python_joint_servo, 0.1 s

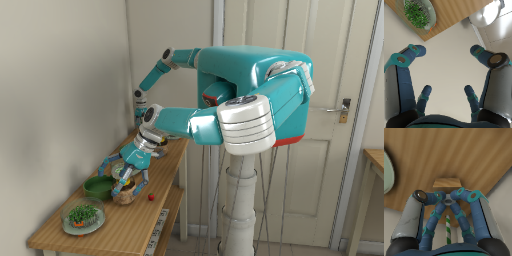R joints 29 90 -84 63 125 -43 15, 247 -734 902, -1 -2 -100, 64 -77 1, 14, tips 0 -14 122, 15 0 122, 0 14 122, -13 0 122. L joints 72 56 -80 117 -133 65 -111, 499 167 1077, 55 -14 -83, -78 28 -56, 93, tips 0 53 123, 52 0 123, 0 -53 123, -53 0 123. Torso joints 609. Base. Camera 564 886 1492, -34 -87 -35, -93 37 0
right.servo_j([0.505, 1.567, -1.468, 1.105, 2.179, -0.744, 0.270])
right.gripper.move(0.014)
right.move_thumb(0.000, -0.014, 0.122)
right.move_index(0.015, 0.000, 0.122)
right.move_middle(0.000, 0.014, 0.122)
right.move_ring(-0.013, 0.000, 0.122)
left.servo_j([1.260, 0.969, -1.405, 2.050, -2.325, 1.135, -1.934])
left.gripper.move(0.093)
left.move_thumb(0.000, 0.053, 0.123)
left.move_index(0.052, 0.000, 0.123)
left.move_middle(0.000, -0.053, 0.123)
left.move_ring(-0.053, 0.000, 0.123)
torso.move(0.609)
base.move(0.000, 0.000, 0.000)

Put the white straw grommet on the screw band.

right.servo_j([0.586, 1.680, -1.500, 1.365, 2.016, -0.717, 0.504])
right.gripper.move(0.000)
right.move_thumb(0.000, -0.006, 0.117)
right.move_index(0.002, 0.000, 0.115)
right.move_middle(0.000, 0.002, 0.116)
right.move_ring(0.000, 0.000, 0.115)
left.gripper.move(0.092)
